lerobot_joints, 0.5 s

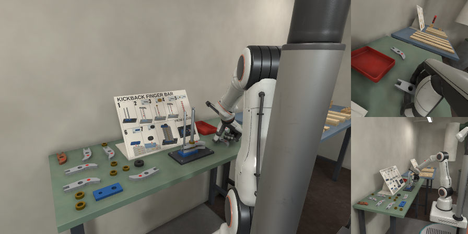R joints 37 7 115 -43 30 77, 530 -387 -1, 33 7 -94, 6 -100 -5, 25, tips 24 34 155, 24 98 156, 9 62 105, -14 57 94, -31 55 85. Torso joints 275. Base. Camera -156 380 451, 79 -53 -30, -55 -84 2
{"j1.pos": 37.3, "j2.pos": 6.9, "j3.pos": 115.5, "j4.pos": -43.0, "j5.pos": 29.9, "j6.pos": 76.7, "grip.pos": 18, "thumb_x.pos": 23.7, "thumb_y.pos": 33.8, "thumb_z.pos": 154.8, "index_x.pos": 23.7, "index_y.pos": 98.3, "index_z.pos": 155.8, "middle_x.pos": 8.8, "middle_y.pos": 61.8, "middle_z.pos": 105.2, "ring_x.pos": -14.0, "ring_y.pos": 57.0, "ring_z.pos": 93.8, "little_x.pos": -30.6, "little_y.pos": 55.2, "little_z.pos": 84.9, "t1.pos": 274.7, "forward.pos": 0.0, "left.pos": 0.0, "turn_left.pos": 0.0}

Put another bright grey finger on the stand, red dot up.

{"j1.pos": 37.2, "j2.pos": 7.1, "j3.pos": 115.7, "j4.pos": -43.6, "j5.pos": 29.8, "j6.pos": 77.5, "grip.pos": 13, "thumb_x.pos": 24.7, "thumb_y.pos": 40.7, "thumb_z.pos": 154.8, "index_x.pos": 24.1, "index_y.pos": 94.2, "index_z.pos": 156.5, "middle_x.pos": 8.4, "middle_y.pos": 62.0, "middle_z.pos": 105.3, "ring_x.pos": -14.1, "ring_y.pos": 57.3, "ring_z.pos": 93.5, "little_x.pos": -30.3, "little_y.pos": 55.2, "little_z.pos": 84.9, "t1.pos": 274.4, "forward.pos": -0.2, "left.pos": 0.0, "turn_left.pos": 0.0}
